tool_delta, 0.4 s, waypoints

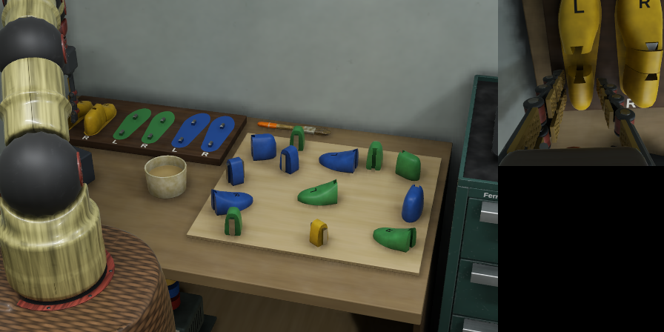R -486 982 1835, -1 100 1, 96 1 -29, 40. Base. Camera 1822, -1 53 85, 100 2 0

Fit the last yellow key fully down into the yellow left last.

R496507461500500500502 B500500500
